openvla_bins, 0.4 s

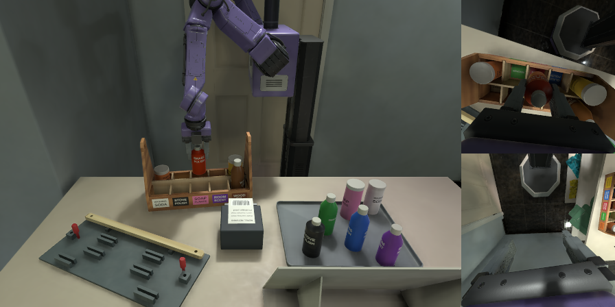R -128 -462 1278, 0 87 49, 13 48 -87, 94. L -114 4 1001, -1 79 62, 99 -6 9, 47. Base. Camera 640, -1 -87 -49

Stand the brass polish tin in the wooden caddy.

128 128 128 128 128 128 255 129 163 148 128 128 128 102 128 128 128
